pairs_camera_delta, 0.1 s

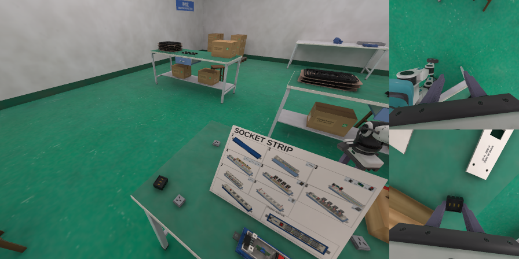R 663 209 642, 13 80 59, 15 -60 78, 50. L -397 160 255, 0 79 61, -50 -53 69, 61. Base. Camera 1390, 0 -79 -61

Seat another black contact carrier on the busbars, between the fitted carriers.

R: position x=+0 y=-18 z=-14 grip=-10 | L: position x=+0 y=+0 z=+0 rotation rx=-0.1 ry=+0.0 rz=+0.0 | base forward=+0 left=+0 turn_left=+0.0
